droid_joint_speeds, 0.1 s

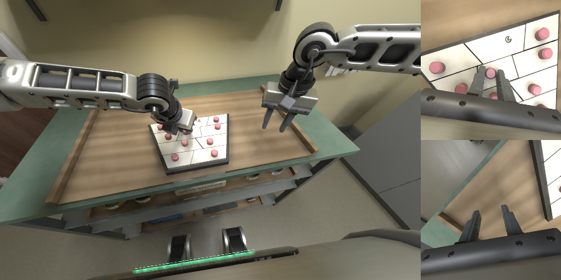R joints 108 58 -107 117 -82 84 -98, 388 -234 914, 0 0 -100, 41 91 0, 40. L joints 96 28 -106 111 -112 64 64, 455 37 862, 37 -17 -91, -43 -90 0, 22. Torso joints 347. Base. Head -7 51. Camera 116 -9 1214, 62 -8 -78, -12 -99 0

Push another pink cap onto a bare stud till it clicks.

[0.00, 0.00, 0.00, 0.00, 0.00, 0.00, 0.00, 0.64, 0.00, 0.00, 0.00, 0.00, 0.00, 0.00, 0.00, 0.68, 0.000, 0.000, 0.000, 0.00, 0.00, 0.00]
